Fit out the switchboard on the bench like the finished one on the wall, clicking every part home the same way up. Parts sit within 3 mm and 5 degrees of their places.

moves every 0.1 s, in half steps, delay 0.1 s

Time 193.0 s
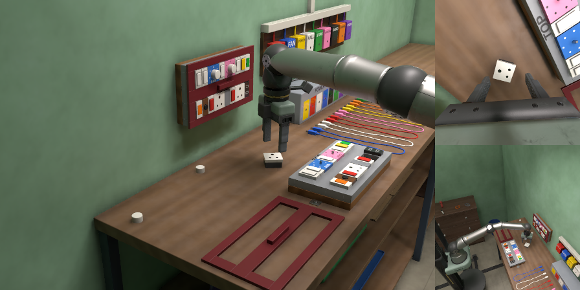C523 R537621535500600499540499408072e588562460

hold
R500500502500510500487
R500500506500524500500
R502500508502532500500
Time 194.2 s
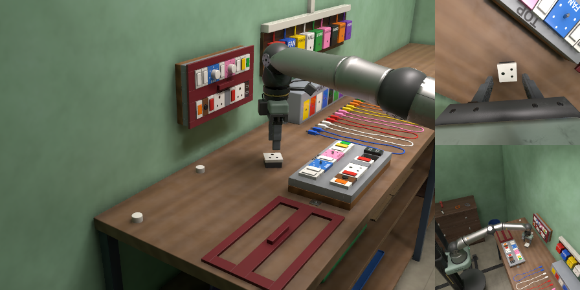C523 R537621537500600500504500400059e589563463

R498538500e490522492
R498542500
R498534500502502500500
R500524502
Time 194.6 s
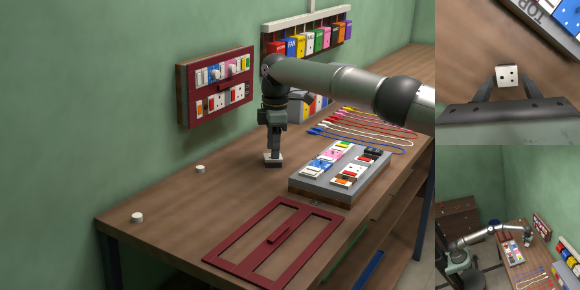C523 R537628537500600500505500400059e588567462

R498514500
hold
R500502500
hold
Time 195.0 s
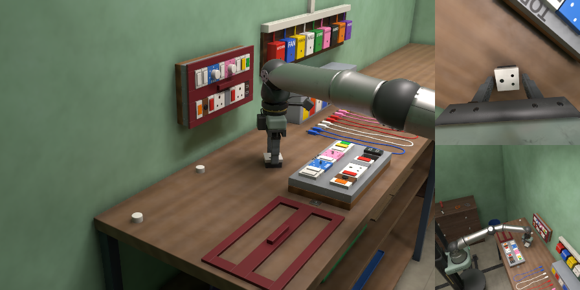C523 R537631537500600501504501400059e587568461

hold
R500500500500500500460
R500500500500500500460
R500500500500500500460
R500500500500500500490
R502486500500500500490
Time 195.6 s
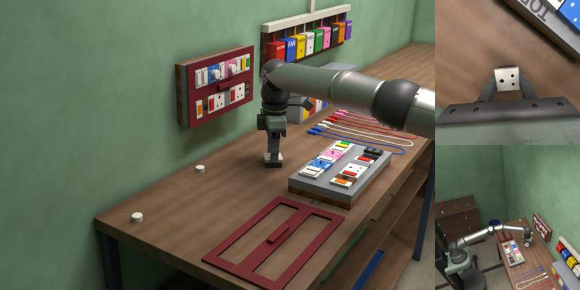C523 R537631537500600501504501400045e587568461

R502462500500500500490
R522446497500490500500
R556444490500476500500
R585450482500464500500
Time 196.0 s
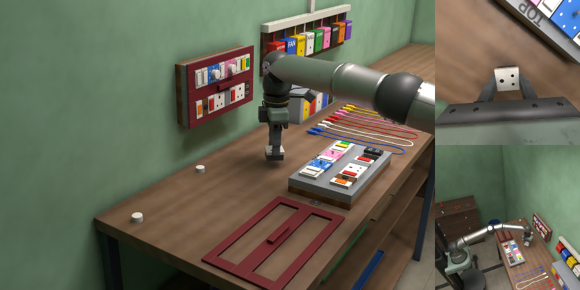C523 R539624537500600501507501400045e587564460

R603462479500456500500e496424436
R613474479500452498500
R617480477500452498500
R617486477500452498500
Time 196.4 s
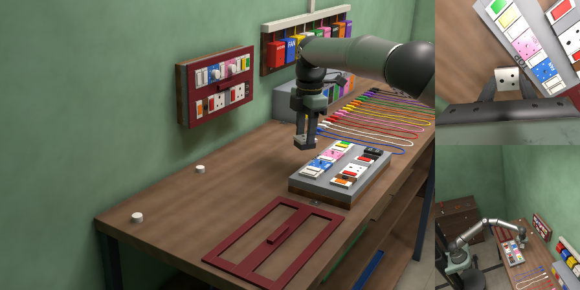C523 R560615532499600501538501407045e587546446

R617492479500452498500
R611498479500452498500e528448483
R603506481500456498500e526456489
R580518484500466498500e522470499
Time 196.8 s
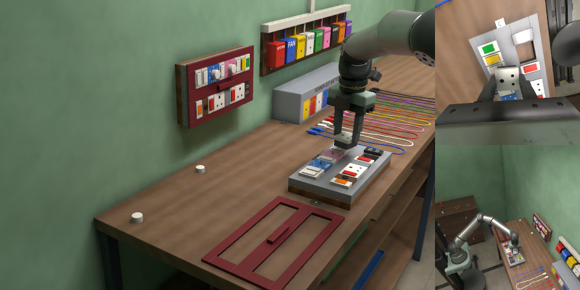C523 R586613527499600501569501427045e593531440

R550530493500480500500e512490506
R522530497500490500500
R508514498
hold
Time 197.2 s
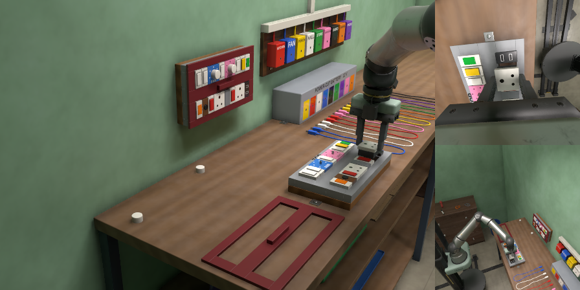C523 R598619525499600501581501441045e596528440

hold
R500506502500500498500
R500514504
R500518504
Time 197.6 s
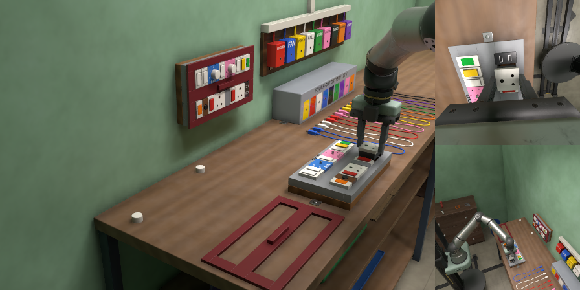C523 R598619525500600501581501441045e596528440

R500518500
R500514500
hold
hold
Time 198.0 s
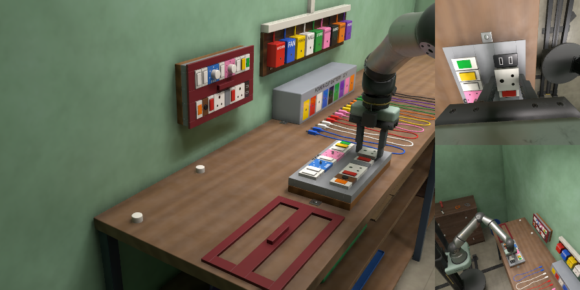C523 R598623526500600501581500441045e595530442

hold
R500508500
R500520500
R500524500
R500526500
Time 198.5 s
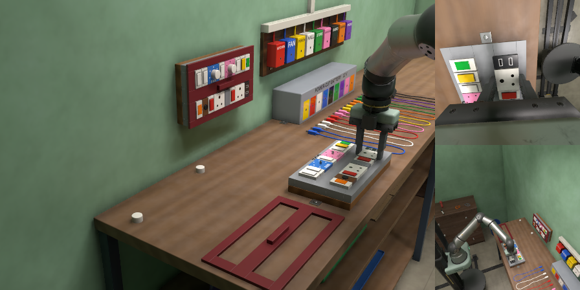C523 R598625525500600501581500441045e595531442

R500530500
hold
R500512502
R500498502
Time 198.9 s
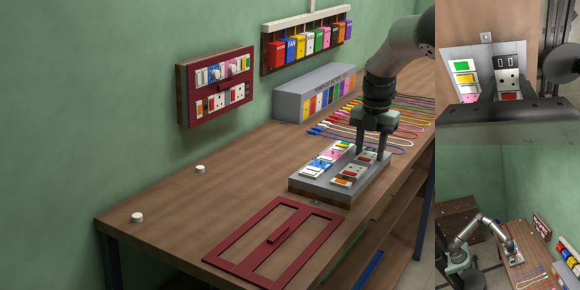C523 R598625525499600501581501441045e595531442

R500494502
hold
hold
R500496502500500498510
R500498502
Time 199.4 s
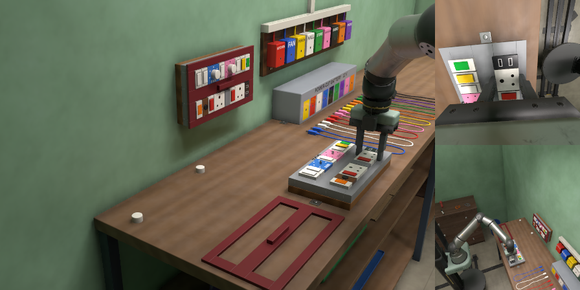C523 R598625525500600501581501441045e595530442

R500496502
R498494500500500500500
R494478498500496502500e500494490
R482462497504490502500e503486482
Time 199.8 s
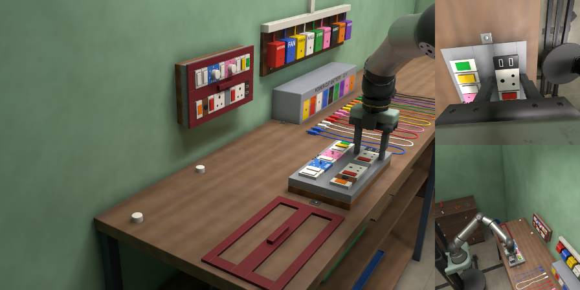C523 R598624526500600501581501441055e595530442

R448464499510476506500
R414476500516458508500
R396490499522450509500
R388498499524448511500
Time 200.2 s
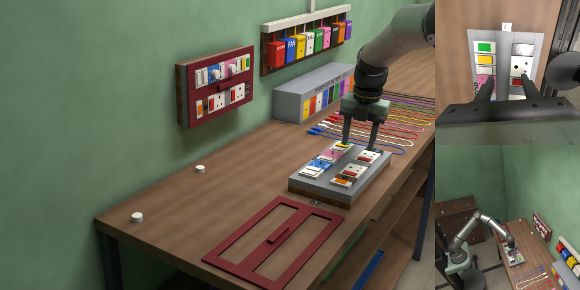C523 R587617526495600508590508458055e596526437

R386502499526448509500e489502476
R386504499528452507500e483512475
R384508499528454505500
R386508499526456503500
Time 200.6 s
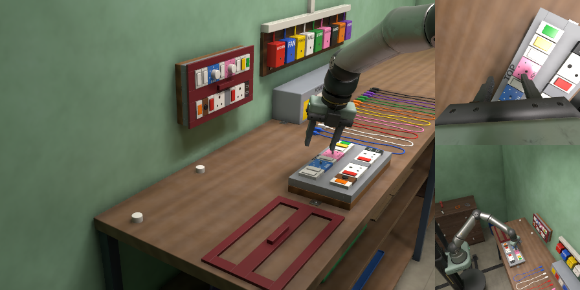C523 R562617525483596522598518498055e594526431

R386510499526458501500
R386510499528460499500
R386510499526464499500
R386510499524468499500e466552493
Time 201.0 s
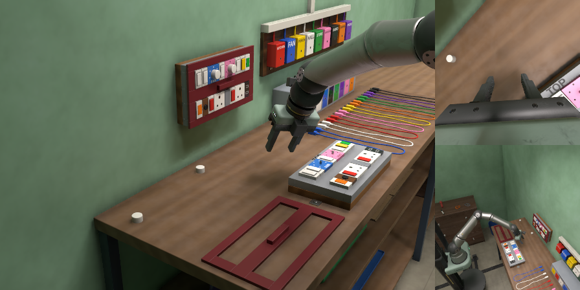C523 R536619525473590534593515534055e589532429

R388510499524472499500
R388510499522474497500
R392508501518480497500
R398506501514486498500
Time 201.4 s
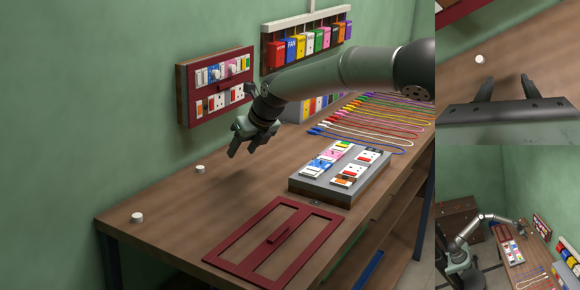C523 R511621524466584543582505556055e581545429

R416504502508490500500
R438504502504496500500
R468502501
R490502500
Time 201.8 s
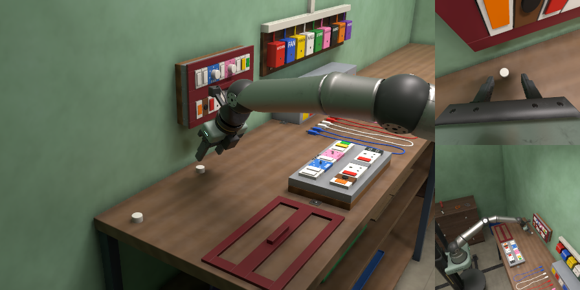C523 R492622524464581546578499563055e577561435

hold
hold
hold
hold
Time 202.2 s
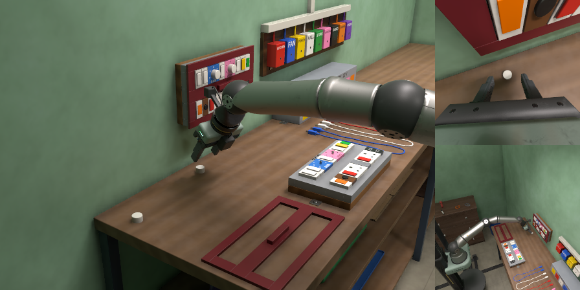C523 R490623524464581546578499563055e577562436

R494522506500498500481
R490542512
R490548516
R490538512500500502500
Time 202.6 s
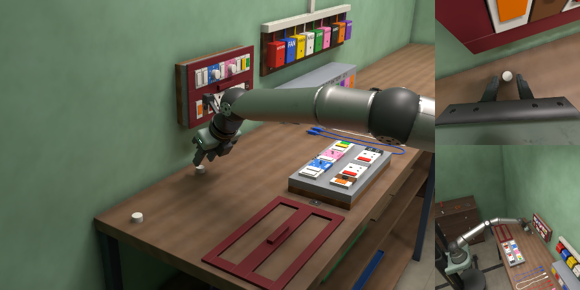C523 R489629526463581546578499563036e577566438

R492526508
R496516506
R498506502
hold
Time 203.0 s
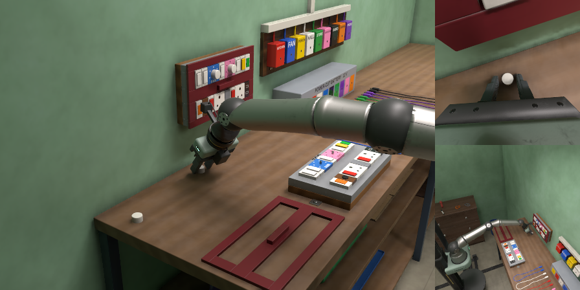C523 R487634527463581546577500563036e577572442

hold
hold
R500500500500500500464
hold
hold
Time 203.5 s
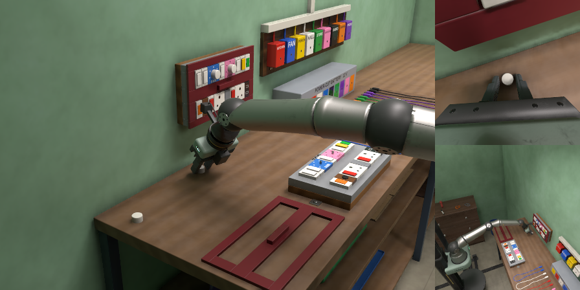C523 R487634527463581546577500563023e577573443

hold
R502496500
R508478496500498500500
R520460491498494498500
R550452485498486496500e507412460
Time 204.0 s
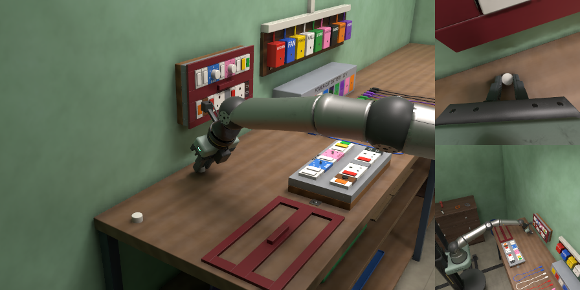C523 R488632527462581545577500564023e577570441

R579454482496476496500e523382461
R599460477496470496500e544366483
R609470477496466494500e564370506
R611474477496464496500e577382522
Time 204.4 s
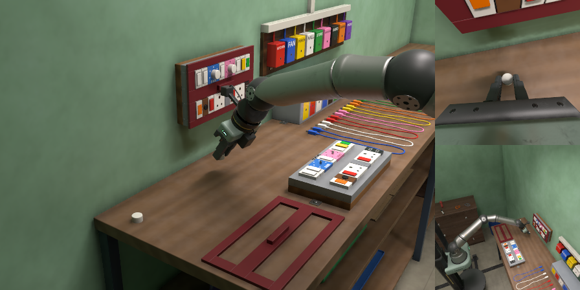C523 R504622523457582537566500576023e583545435

R611478479496462498500
R613480479498462498500
R615482481498462500500
R615486481498460502500e587440534
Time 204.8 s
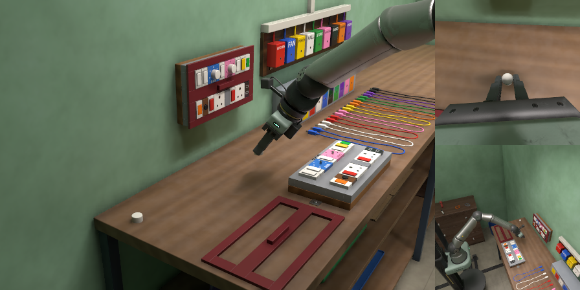C523 R528617518450584523542500591023e602521441

R613490483500462504500
R607496483500464504500
R596502487500468504500
R570514492500476504500
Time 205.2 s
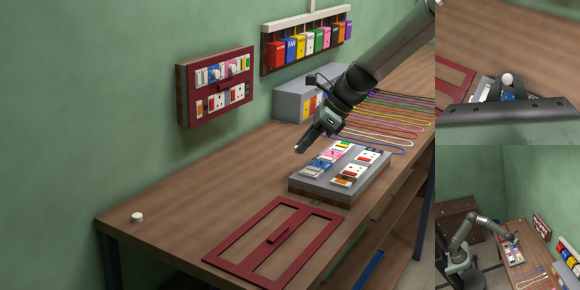C523 R553614514443582508514500599023e621509447

R544524495500484504500
R522518499
R508506500
hold
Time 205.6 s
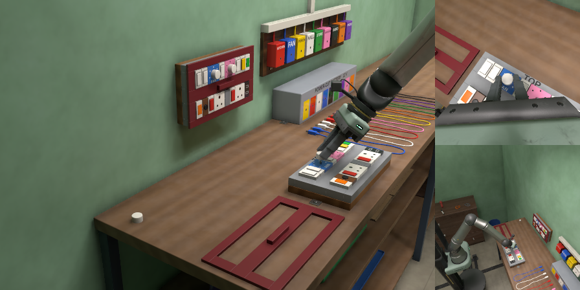C523 R564618512441580500501500600023e626509452

hold
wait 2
R500506500
R500512498
R500514500
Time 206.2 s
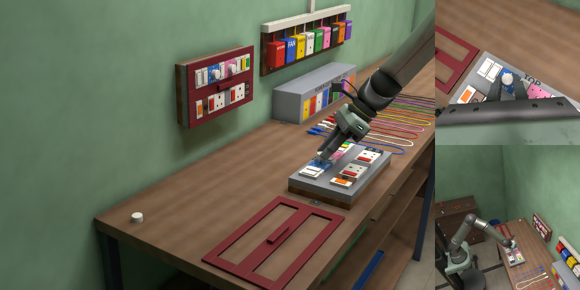C523 R564618512441581501501500600023e626509452

R500510500
R500506500
hold
hold
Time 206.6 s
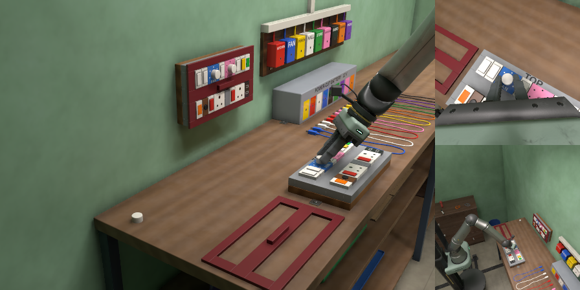C523 R564620512441580501501500600023e626510453

R500510500
R500518500
R500522500
R502530500
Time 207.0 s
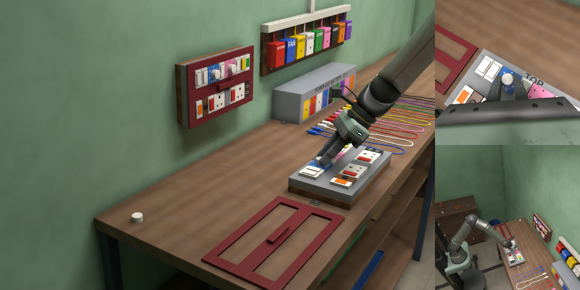C523 R564621512440580501501500600023e625510454

R502534500
hold
R502516500500500494500
R502498500
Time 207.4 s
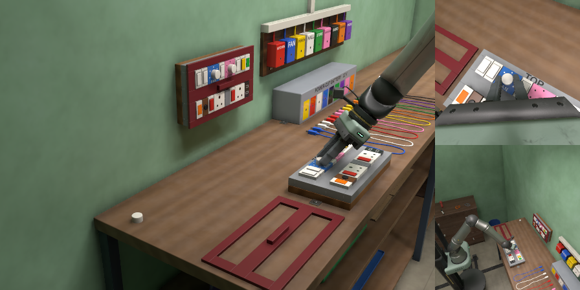C523 R564622512438579501501500600023e626510455

R502494500
hold
hold
R502496502500500500510
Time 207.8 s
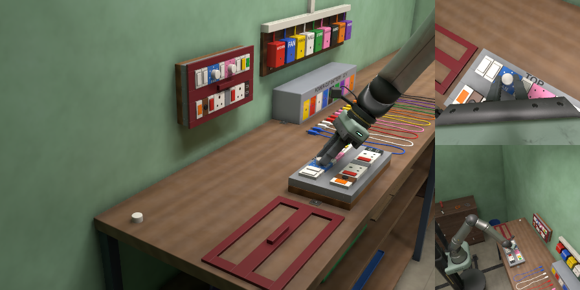C523 R564622512441580501501500600023e626510453

hold
hold
R500496498
R498478494
